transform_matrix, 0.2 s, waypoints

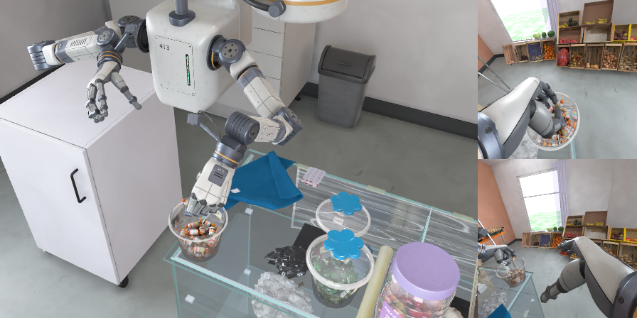R 425 54 247, 31 71 -63, 94 -12 32, 96, tips 15 -12 123, 21 106 124, 4 106 125, -13 107 122, -28 104 102. L 550 318 133, 14 -45 -88, -96 -29 0, 2, tips 17 -34 106, 18 -57 108, 7 -45 66, -10 -42 59, -21 -41 53. Camera 1173 754 910, -69 -34 -64, -45 89 1
right matrix: -0.147 0.940 0.307 0.425 0.693 -0.124 0.711 0.054 0.706 0.317 -0.633 0.247; gripper: 0.096; thumb: 0.015 -0.012 0.123; index: 0.021 0.106 0.124; middle: 0.004 0.106 0.125; ring: -0.013 0.107 0.122; little: -0.028 0.104 0.102
left matrix: 0.257 -0.957 0.137 0.550 -0.845 -0.292 -0.449 0.318 0.470 0.000 -0.883 0.133; gripper: 0.002; thumb: 0.017 -0.034 0.106; index: 0.018 -0.057 0.108; middle: 0.007 -0.045 0.066; ring: -0.010 -0.042 0.059; little: -0.021 -0.041 0.053

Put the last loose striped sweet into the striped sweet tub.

right matrix: -0.147 0.940 0.307 0.425 0.692 -0.124 0.711 0.054 0.706 0.317 -0.633 0.247
left matrix: 0.272 -0.956 0.108 0.549 -0.885 -0.292 -0.363 0.319 0.378 0.003 -0.926 0.113; gripper: 0.000; thumb: 0.017 -0.037 0.105; index: 0.019 -0.054 0.106; ring: -0.010 -0.042 0.058
